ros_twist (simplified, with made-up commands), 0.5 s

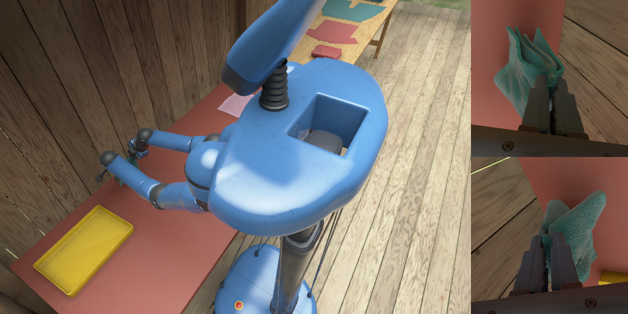R 769 12 976, 57 10 -82, -82 21 -54, 11. L 784 107 977, 50 -29 -81, 83 -9 55, 9. Base. Camera -248 586 2055, 39 -56 -73, -84 -54 -3

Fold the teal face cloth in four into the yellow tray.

right_twist: {linear: {x: 0.000, y: -0.001, z: 0.000}, angular: {x: 0.00, y: 0.00, z: 0.00}}
right_gripper: {position: 0.007}
left_twist: {linear: {x: 0.000, y: -0.001, z: 0.000}, angular: {x: 0.00, y: 0.00, z: 0.00}}
left_gripper: {position: 0.005}
cmd_vel: {linear: {x: 0.022, y: 0.183}, angular: {z: 0.138}}
